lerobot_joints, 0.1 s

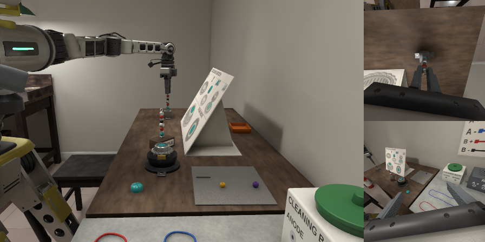R joints -11 46 61 129 -69 89 -28, 321 -336 313, 66 65 -38, 73 -68 9, 110. L joints 102 75 -111 37 -81 87 134, 362 697 139, 0 0 -100, 14 99 0, 13. Torso joints 392. Base. Camera 544 -606 346, -8 96 -27, 100 8 0
{"right_j1.pos": -10.5, "right_j2.pos": 46.4, "right_j3.pos": 61.0, "right_j4.pos": 129.1, "right_j5.pos": -68.9, "right_j6.pos": 88.7, "right_j7.pos": -28.3, "right_grip.pos": 100, "left_j1.pos": 102.1, "left_j2.pos": 74.5, "left_j3.pos": -110.9, "left_j4.pos": 37.3, "left_j5.pos": -80.6, "left_j6.pos": 86.9, "left_j7.pos": 134.0, "left_grip.pos": 12, "t1.pos": 392.3, "forward.pos": 0.0, "left.pos": 0.0, "turn_left.pos": 0.0}

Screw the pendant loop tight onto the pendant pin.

{"right_j1.pos": -10.4, "right_j2.pos": 46.7, "right_j3.pos": 61.1, "right_j4.pos": 129.1, "right_j5.pos": -68.7, "right_j6.pos": 88.7, "right_j7.pos": -28.0, "right_grip.pos": 100, "left_j1.pos": 105.6, "left_j2.pos": 74.0, "left_j3.pos": -116.9, "left_j4.pos": 37.1, "left_j5.pos": -77.7, "left_j6.pos": 86.2, "left_j7.pos": 105.7, "left_grip.pos": 8, "t1.pos": 390.8, "forward.pos": -0.2, "left.pos": 0.0, "turn_left.pos": 0.0}
